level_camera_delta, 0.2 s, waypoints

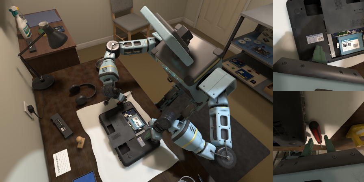R -83 893 705, 33 86 38, -79 4 61, 38. L 75 871 400, -43 90 -4, -12 -1 99, 0. Base. Camera 923, 1 75 66, 100 -2 0

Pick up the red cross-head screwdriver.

R499510499501500502494 L499511500501500499500 B500500500
